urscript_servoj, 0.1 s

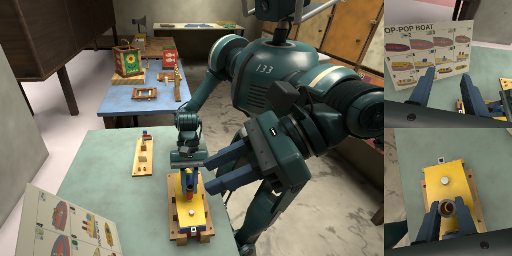R joints 35 4 -56 109 -143 92 -2, 367 107 926, 15 46 -87, 96 -29 1, 23. L joints 89 97 -64 131 -85 54 13, 424 315 1205, 75 -35 -56, -42 -91 -1, 40. Torso joints 437. Base. Camera 556 514 1441, -36 -76 -54, -91 41 2
servoj([0.6116, 0.0747, -0.9803, 1.9025, -2.4943, 1.6066, -0.0359]) # right
rq_move(203) # right
servoj([1.5598, 1.6965, -1.1230, 2.2810, -1.4801, 0.9444, 0.2281]) # left
rq_move(162) # left
set_torso([0.437])
set_base([0.000, 0.000, 0.0000])

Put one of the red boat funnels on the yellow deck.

servoj([0.6021, 0.0810, -0.9886, 1.8942, -2.5023, 1.5875, -0.0412]) # right
rq_move(255) # right
